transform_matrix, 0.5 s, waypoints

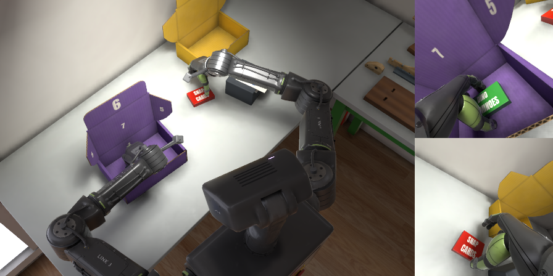R 604 -335 74, 0 0 -100, 98 -22 0, 80, tips 15 -1 125, 24 94 125, 6 95 125, -10 41 66, -22 39 60. L 505 -9 18, 0 0 -100, -100 2 0, 76, tips 15 -1 125, 24 -92 125, 6 -92 125, -10 -41 65, -21 -39 59. Base. Camera -113 264 1234, 39 -35 -85, -66 -75 0
right matrix: 0.217 0.976 0.002 0.604 0.976 -0.217 0.000 -0.335 0.001 0.002 -1.000 0.074; gripper: 0.080; thumb: 0.015 -0.001 0.125; index: 0.024 0.094 0.125; middle: 0.006 0.095 0.125; ring: -0.010 0.041 0.066; little: -0.022 0.039 0.060
left matrix: -0.024 -1.000 -0.003 0.505 -1.000 0.024 0.005 -0.009 -0.005 0.003 -1.000 0.018; gripper: 0.076; thumb: 0.015 -0.001 0.125; index: 0.024 -0.092 0.125; middle: 0.006 -0.092 0.125; ring: -0.010 -0.041 0.065; little: -0.021 -0.039 0.059
base: 0.000 0.000 0.000

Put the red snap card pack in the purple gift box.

right matrix: 0.217 0.976 0.001 0.604 0.976 -0.217 0.000 -0.336 0.000 0.001 -1.000 0.074; gripper: 0.081; middle: 0.006 0.094 0.125; little: -0.021 0.039 0.060
left matrix: -0.103 -0.994 0.041 0.498 -0.994 0.104 0.023 0.001 -0.027 -0.038 -0.999 0.177; thumb: 0.015 -0.002 0.125; middle: 0.006 -0.091 0.125; ring: -0.010 -0.040 0.066; little: -0.021 -0.039 0.060
